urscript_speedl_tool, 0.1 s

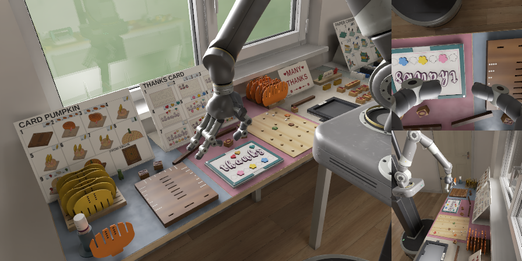R 51 539 829, 3 100 -4, -90 1 -43, 42, tips 0 -34 158, 30 122 160, 0 31 161, -30 122 159. Base. Camera 701, -5 51 86, 99 10 0

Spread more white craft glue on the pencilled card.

speedl(in_tool([0.072, 0.266, -0.001, -0.11, 0.25, 1.37]), a=5)
rq_move(185)
set_thumb([0.000, 0.000, 0.000])
set_index([0.000, -0.011, 0.011])
set_middle([0.000, 0.000, 0.000])
set_ring([0.000, 0.000, 0.000])
set_base([0.000, 0.000, 0.00])
